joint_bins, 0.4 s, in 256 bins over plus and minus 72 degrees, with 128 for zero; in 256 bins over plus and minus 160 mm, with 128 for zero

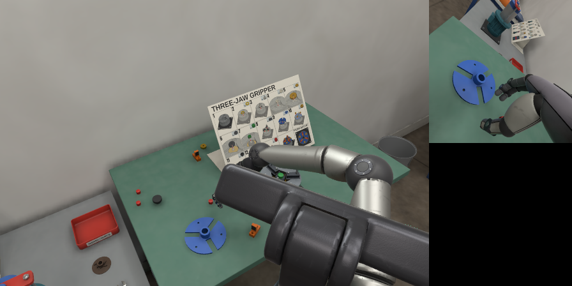R joints 120 34 46 87 -26 -45 -64, 525 -51 953, -1 -1 -100, 14 99 -1, 43, tips 12 12 105, 20 67 105, 6 68 106, -8 34 55. Torso joints 753. Base. Camera -77 108 1721, 75 -16 -64, -25 -97 -5

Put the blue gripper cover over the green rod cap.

115 114 139 119 127 121 115 137 128 128 128 128 128 128 128 128 128 128 128 128 128 128 128 128
